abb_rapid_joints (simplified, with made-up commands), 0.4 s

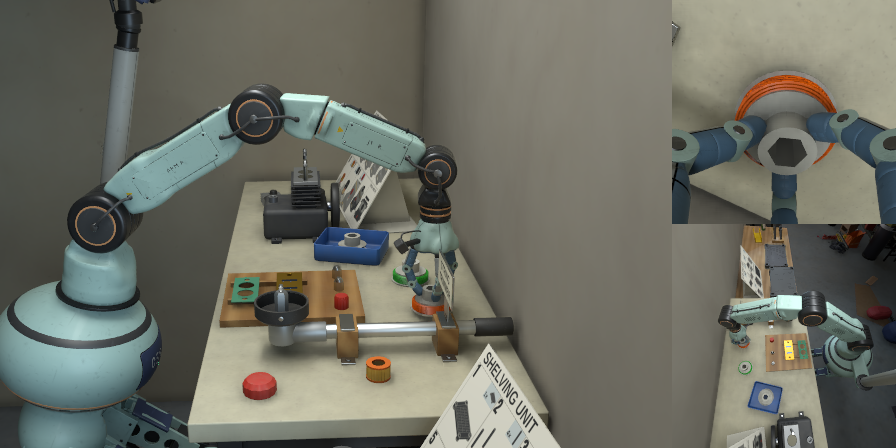R joints 3 39 62 1 67 -104, 609 -36 47, 0 0 -100, -17 99 0, 31, tips 0 -22 146, 22 13 147, -21 12 147. Torso joints 143. Base. Camera 452 -1462 673, -2 95 -32, 100 2 -1
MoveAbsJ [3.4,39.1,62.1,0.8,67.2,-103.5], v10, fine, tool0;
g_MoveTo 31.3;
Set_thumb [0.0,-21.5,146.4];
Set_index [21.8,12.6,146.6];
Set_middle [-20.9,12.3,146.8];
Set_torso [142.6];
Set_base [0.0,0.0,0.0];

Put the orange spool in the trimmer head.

MoveAbsJ [3.6,35.5,56.9,0.8,76.0,-103.6], v200, fine, tool0;
g_MoveTo 16.5;
Set_thumb [0.0,-7.5,140.4];
Set_index [3.8,1.6,137.6];
Set_middle [-2.9,2.2,137.8];
